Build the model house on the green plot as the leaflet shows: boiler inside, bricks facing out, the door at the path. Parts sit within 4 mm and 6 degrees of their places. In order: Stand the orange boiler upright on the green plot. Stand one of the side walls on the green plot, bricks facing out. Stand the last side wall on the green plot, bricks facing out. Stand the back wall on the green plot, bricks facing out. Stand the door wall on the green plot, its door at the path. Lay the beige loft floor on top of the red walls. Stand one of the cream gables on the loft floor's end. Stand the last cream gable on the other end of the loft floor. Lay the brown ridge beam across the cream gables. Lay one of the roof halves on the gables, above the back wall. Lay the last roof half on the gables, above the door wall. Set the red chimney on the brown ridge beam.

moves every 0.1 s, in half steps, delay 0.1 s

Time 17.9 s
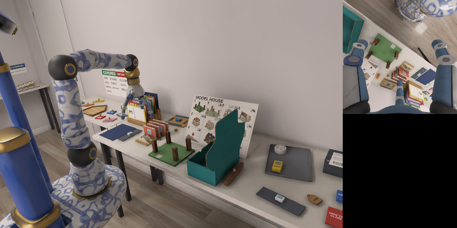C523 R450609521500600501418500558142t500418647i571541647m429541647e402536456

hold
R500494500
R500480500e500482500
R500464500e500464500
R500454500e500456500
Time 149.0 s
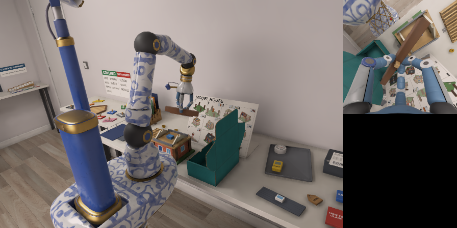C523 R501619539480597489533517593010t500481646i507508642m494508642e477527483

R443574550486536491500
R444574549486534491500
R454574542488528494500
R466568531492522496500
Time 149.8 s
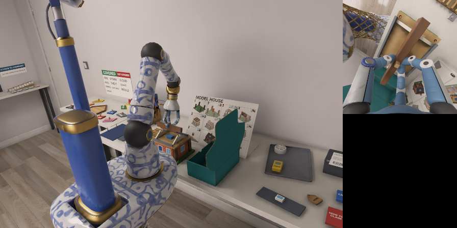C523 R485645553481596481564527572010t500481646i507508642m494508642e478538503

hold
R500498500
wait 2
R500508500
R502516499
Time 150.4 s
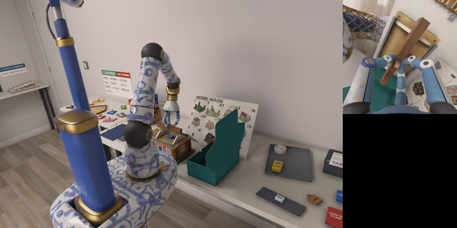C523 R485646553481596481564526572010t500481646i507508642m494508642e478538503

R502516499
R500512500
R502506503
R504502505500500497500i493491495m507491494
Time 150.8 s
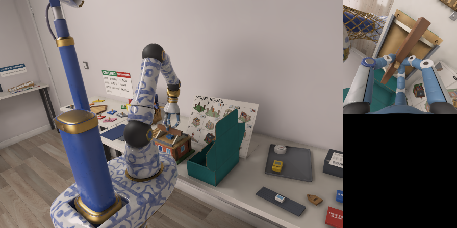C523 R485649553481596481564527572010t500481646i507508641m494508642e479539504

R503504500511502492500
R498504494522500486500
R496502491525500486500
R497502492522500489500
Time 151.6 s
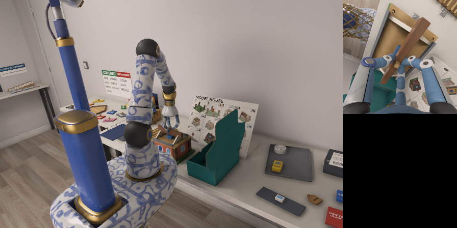C523 R485650552493600499566506575010t500481646i506508642m494508642e474533496

hold
R498502501
R500504500497500500500
R500506500
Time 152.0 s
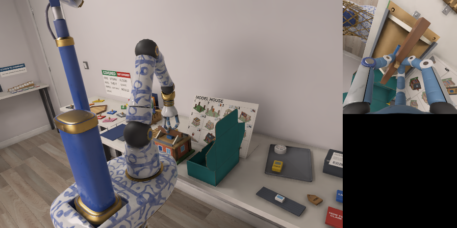C523 R485651553495600497566505575010t500481646i506508642m494508642e473534498

R498504501500500500500
hold
hold
Rt500508497i496496497m504496497
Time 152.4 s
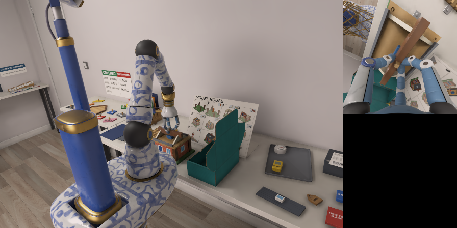C523 R485652553495600496566506575010t500481646i506508642m494508642e473534498

Rt500501500i499500500m501500500
Rt500499500i501500500m499500500
Rt500498500i502501500m498501500
Ri502501500m498501500
Rt500498499i503501500m497501500
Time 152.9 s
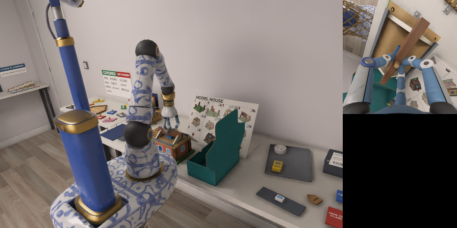C523 R485652553495600496566506575015t500478646i508509642m492509642e473534498

Rt500495500i509503502m491503502
Ri511503503m489503503
Rt500498501i510503504m490503504
Ri507502503m493502503
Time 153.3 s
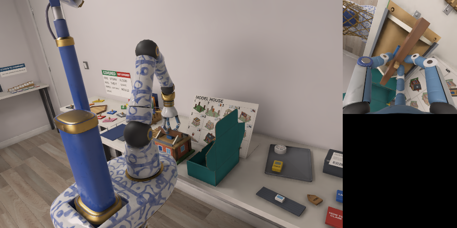C523 R485652553495600496566506575030t500474646i518512645m482512645e473534498

R500484500i504501502m496501502
R503460500m497500501
R498442507t500495500i506503500m494503500
R486434518
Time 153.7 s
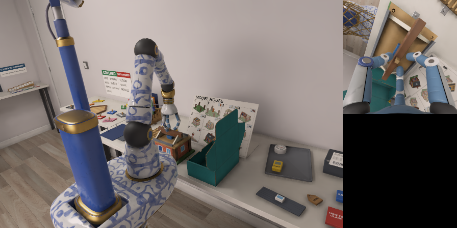C523 R485645553495600497566506575036t500474647i522513647m478513647e472532495

R465444536502500499500t500495500
R440466557
R425486571500500497500
R420500577500500497500
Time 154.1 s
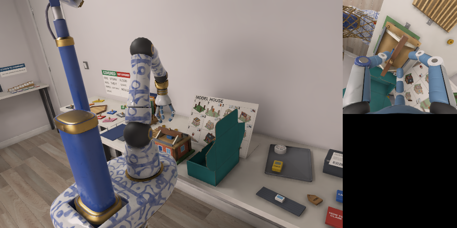C523 R471636567497600497566504575045t500469647i526516646m474516646e467532498

R424508572503500498500
R431518561
R451524544
R475526524502500499500
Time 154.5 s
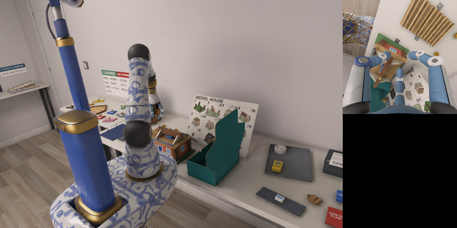C523 R459639578498600498566503575045t500469647i526516646m474516646e462539508

R493520508
R498508501
hold
hold
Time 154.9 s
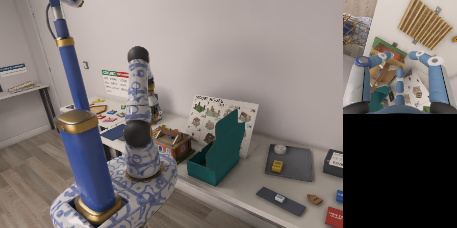C523 R458642579498600498567502575045t500469647i526516646m474516646e462541510

hold
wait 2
B500504500
B500513500
B499523500
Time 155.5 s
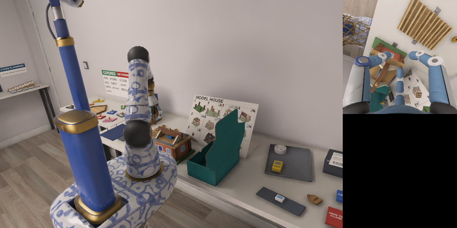C523 R457642580498600498567502575046t500469647i526516646m474516646e460540511

B499531500
B499537499
B500541499
B499542500
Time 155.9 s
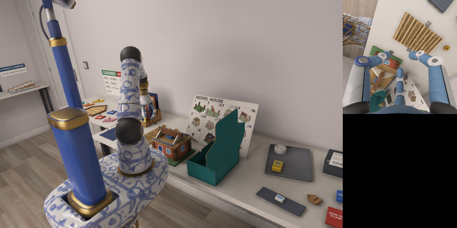C523 R445642590498600498567502574046t500469647i526516646m474516646e448540521

B499542500
B499540499
B500535499
B500528500
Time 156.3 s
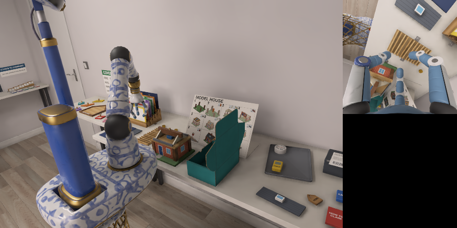C523 R431642603498600498567502574046t500469647i526516646m474516646e435540532

B500520500
B499511500
hold
hold
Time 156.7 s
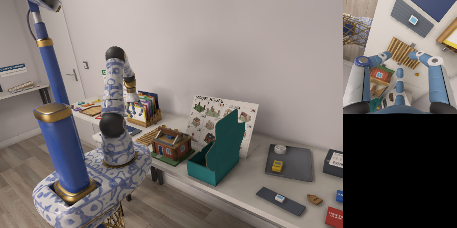C523 R428642605498600498567502574046t500469647i526516646m474516646e431541535

hold
hold
hold
hold
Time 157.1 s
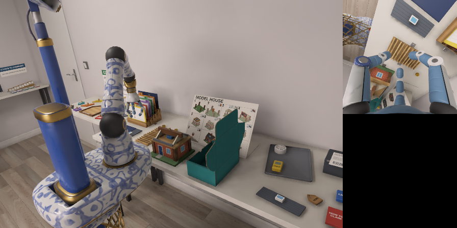C523 R428642605498600498567502574046t500469647i526516646m474516646e431540535

R493526508
R482552519
R467570532502500499500
R455576543
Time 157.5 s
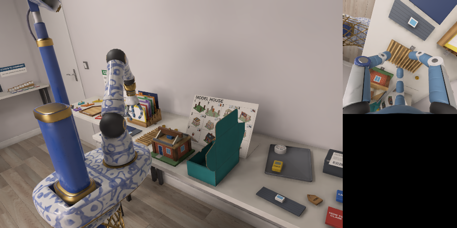C523 R424651609499600498567502574046t500469647i526516646m474516646e429546542

R450578550503500498500
R450578550
R455572543
R463566535
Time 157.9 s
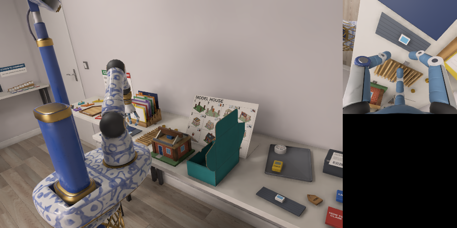C523 R413670620500600498567501574046t500469647i526516646m474516646e423561553

R478548521503500498500
R490530510
R497514502
R500504500
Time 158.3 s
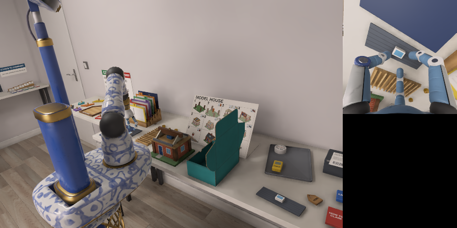C523 R411675623501600499567500574046t500469647i526516646m474516646e420568556

hold
hold
hold
R496516498501498502500
R491530494
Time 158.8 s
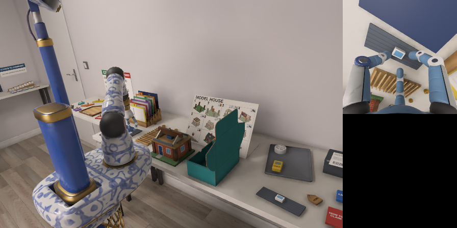C523 R410677622500600500567500575046t500469647i526516646m474516646e420568557

R492532496
R496524498
R500512500
hold
